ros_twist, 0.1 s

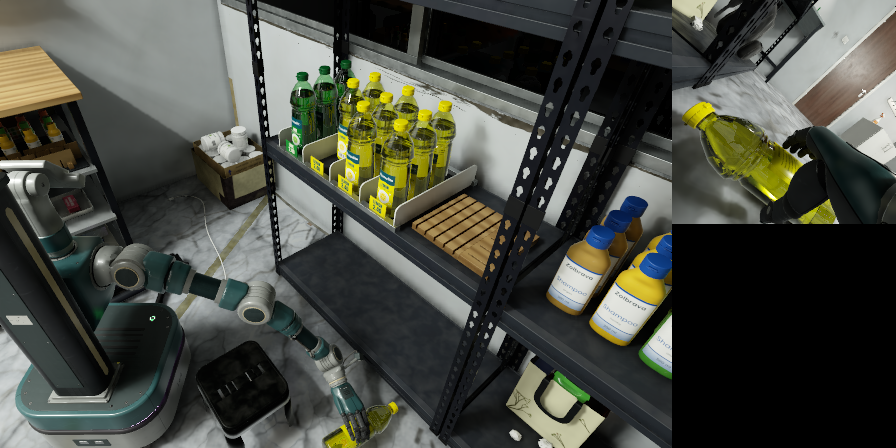R -147 -774 55, -46 -12 -88, -75 -47 46, 85, tips 15 -4 125, 21 96 125, 4 98 125, -13 98 122, -27 98 106. Base. Camera -737 -684 1360, 77 -2 -64, -2 -100 1

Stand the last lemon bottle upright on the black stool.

twist: {linear: {x: -0.020, y: -0.005, z: -0.032}, angular: {x: 0.00, y: 0.00, z: 0.00}}
gripper: {position: 0.080}
thumb: {thumb_x: 0.001, thumb_y: 0.057, thumb_z: 0.012}
index: {index_x: 0.000, index_y: -0.029, index_z: 0.005}
middle: {middle_x: 0.000, middle_y: 0.000, middle_z: 0.000}
ring: {ring_x: 0.000, ring_y: -0.027, ring_z: 0.000}
little: {little_x: 0.001, little_y: -0.024, little_z: 0.010}
cmd_vel: {linear: {x: 0.000, y: 0.000}, angular: {z: 0.00}}
